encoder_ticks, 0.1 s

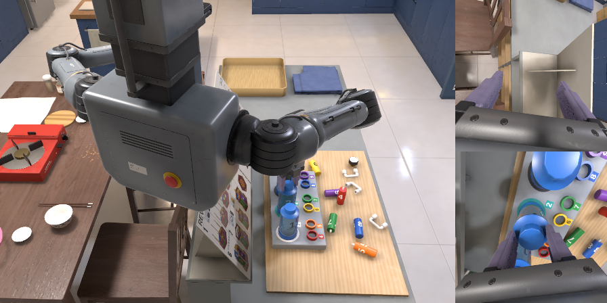R joints 83 28 -125 93 -52 -8 -78, 445 -181 191, 1 0 -100, 78 -63 0, 50. L joints 76 63 -86 96 -48 -12 -46, 609 327 389, 52 -22 -83, 19 -91 36, 94. Torso joints 665. Base. Camera -638 -470 1304, 68 34 -65, 43 -90 -2
2993,2370,631,3101,1455,1959,1163,50,2912,2762,1073,3145,1502,1913,1527,94,665,0,0,2048

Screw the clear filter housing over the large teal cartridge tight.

2991,2372,631,3102,1457,1958,946,35,2911,2762,1072,3144,1504,1913,1527,94,666,0,0,2048
